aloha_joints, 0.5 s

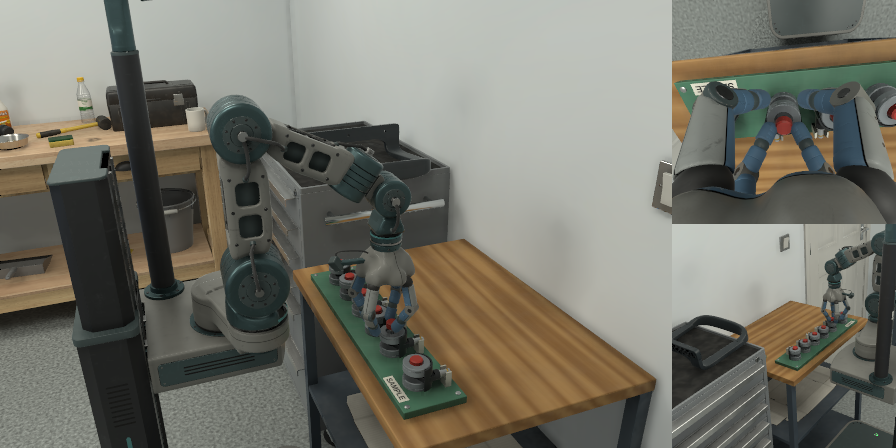R joints 76 -73 -8 135 -1 55 -43, 342 -171 94, -2 1 -100, 76 65 -1, 42, tips 0 -35 157, 35 0 157, 0 26 159, -26 0 159. Torso joints 502. Base. Camera -38 -1086 714, 28 88 -39, 95 -31 -3
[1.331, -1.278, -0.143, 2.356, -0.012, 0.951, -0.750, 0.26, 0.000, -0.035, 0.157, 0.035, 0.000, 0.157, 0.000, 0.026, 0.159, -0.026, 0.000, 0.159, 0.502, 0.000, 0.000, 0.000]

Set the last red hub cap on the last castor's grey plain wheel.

[1.334, -1.283, -0.139, 2.381, -0.010, 0.914, -0.750, 0.17, 0.000, -0.035, 0.157, 0.035, 0.000, 0.157, 0.000, 0.011, 0.153, -0.012, 0.000, 0.153, 0.502, 0.000, 0.000, 0.000]
